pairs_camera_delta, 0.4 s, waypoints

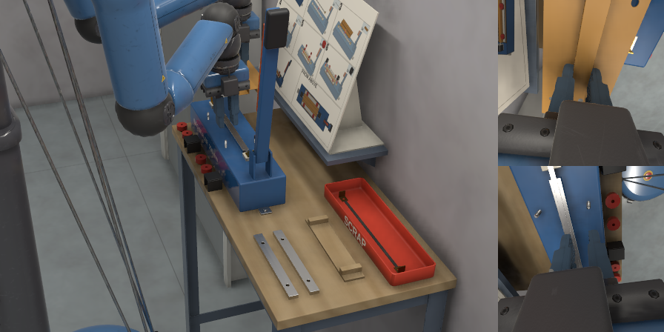R -47 -100 1769, 4 84 54, -94 21 -26, 20. L -28 -232 1925, 0 85 53, -95 17 -28, 20. Base. Camera 974, 0 -85 -53

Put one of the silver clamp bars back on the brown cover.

R: position x=-8 y=+61 z=-97 rotation rx=+1.6 ry=+2.6 rz=-4.2 grip=+10 | L: position x=-10 y=+59 z=-70 rotation rx=+0.1 ry=+0.0 rz=-0.1 grip=-10 | base forward=+0 left=+0 turn_left=+0.0
